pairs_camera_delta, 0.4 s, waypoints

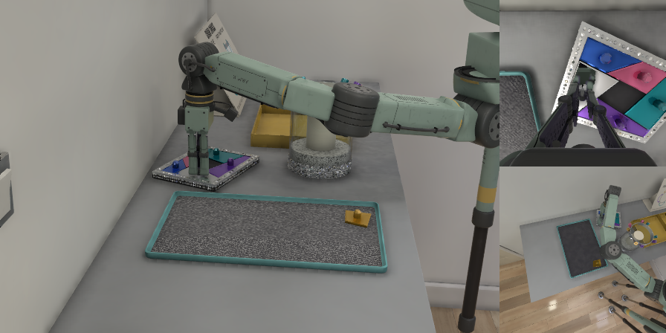R -114 -2 1775, -2 94 35, 11 -35 93, 13. Base. Camera 661, 2 -94 -35

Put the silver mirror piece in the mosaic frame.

position x=+0 y=+1 z=+0 rotation rx=+0.1 ry=-0.8 rz=-0.1 grip=+13 | base forward=+0 left=+0 turn_left=+0.0
